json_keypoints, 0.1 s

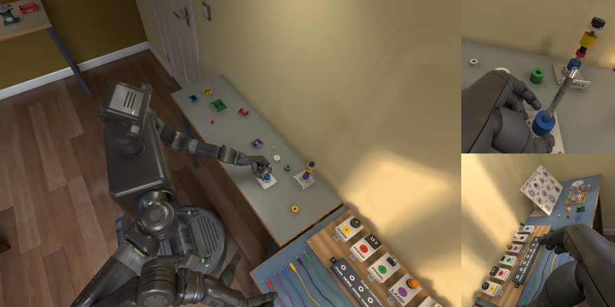R 206 -464 1320, 79 29 -54, 32 -95 -4, 96, tips 15 -12 123, 21 106 124, 4 106 125, -13 107 122, -28 104 102. L 484 -28 897, 33 -71 -63, -91 -42 0, 23, tips 15 -20 124, 15 -74 125, 7 -44 74, -10 -40 66, -21 -39 60. Base. Camera 126 -534 1962, 19 53 -83, 94 -34 -1
{"right": {"points": [111.0, -498.3, 1384.6, 187.8, -408.7, 1322.6, 224.6, -518.6, 1317.9], "thumb": [14.9, -12.0, 123.1], "index": [21.1, 105.6, 124.2], "middle": [3.9, 106.3, 125.3], "ring": [-12.5, 106.7, 121.6], "little": [-28.2, 104.4, 102.2]}, "left": {"points": [444.9, 56.6, 972.5, 464.7, -37.5, 897.5, 503.9, -19.2, 897.4], "thumb": [14.9, -20.2, 124.0], "index": [14.9, -73.5, 125.2], "middle": [6.7, -43.6, 73.7], "ring": [-10.1, -40.3, 65.9], "little": [-21.5, -39.1, 59.6]}, "base": [0.0, 0.0, 0.000]}

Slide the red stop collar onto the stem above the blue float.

{"right": {"points": [110.8, -498.1, 1384.7, 187.6, -408.5, 1322.7, 224.4, -518.4, 1318.0]}, "left": {"points": [430.7, 87.9, 992.3, 450.5, -6.3, 917.4, 489.8, 12.0, 917.3], "thumb": [15.0, -20.0, 124.1], "index": [14.9, -73.0, 125.1], "middle": [6.6, -43.7, 73.9], "ring": [-10.2, -40.4, 66.0], "little": [-21.3, -39.2, 59.6]}, "base": [0.1, -0.1, 0.000]}
